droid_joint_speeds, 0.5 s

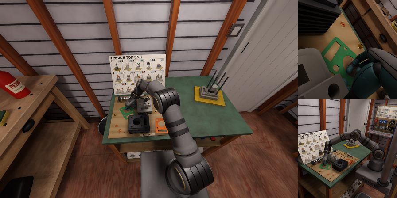R joints -18 53 1 72 41 66 -115, 482 256 5, 0 1 -100, -40 92 1, 6, tips 15 25 90, 15 51 91, 5 37 55. Torso joints 487. Base. Camera 17 154 656, 65 -4 -76, -6 -100 0

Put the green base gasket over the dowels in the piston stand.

[0.00, -0.08, 0.00, 0.01, -0.02, 0.06, 0.05, 0.96, 0.000, -0.002, 0.001, -0.001, 0.002, 0.002, 0.000, 0.002, 0.001, 0.000, 0.000, 0.000, 0.000]
